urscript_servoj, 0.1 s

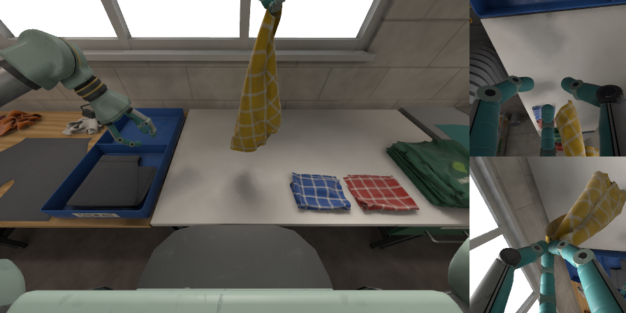R joints 145 13 -109 76 140 -103 -40, 562 -77 1400, 60 -10 -79, -47 75 -46, 0, tips 0 -7 148, 7 5 148, -8 4 149. L joints 98 61 -83 101 143 -106 -79, 483 289 1099, 6 -34 -94, 91 41 -9, 42, tips 0 29 146, 25 -15 147, -25 -14 147. Torso joints 399. Base. Head 0 49. Camera 104 2 1431, 66 0 -75, 0 -100 0
servoj([2.5327, 0.2320, -1.9087, 1.3242, 2.4349, -1.7952, -0.7056]) # right
rq_move(254) # right
set_thumb([0.000, -0.007, 0.148]) # right
set_index([0.007, 0.005, 0.148]) # right
set_middle([-0.008, 0.004, 0.149]) # right
servoj([1.7141, 1.0658, -1.4430, 1.7609, 2.4927, -1.8481, -1.3819]) # left
rq_move(179) # left
set_thumb([0.000, 0.029, 0.146]) # left
set_index([0.025, -0.015, 0.147]) # left
set_middle([-0.025, -0.014, 0.147]) # left
set_torso([0.399])
set_base([0.000, 0.000, 0.0000])
set_head([-0.0001, 0.8490])

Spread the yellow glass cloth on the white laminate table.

servoj([2.5682, 0.1855, -1.9631, 1.2576, 2.4901, -1.8460, -0.6403]) # right
rq_move(180) # right
set_thumb([0.000, 0.021, 0.128]) # right
set_index([-0.029, -0.016, 0.116]) # right
set_middle([0.028, -0.016, 0.116]) # right
servoj([1.7152, 1.0655, -1.4431, 1.7605, 2.4936, -1.8489, -1.3813]) # left
set_base([0.000, 0.000, 0.0004])
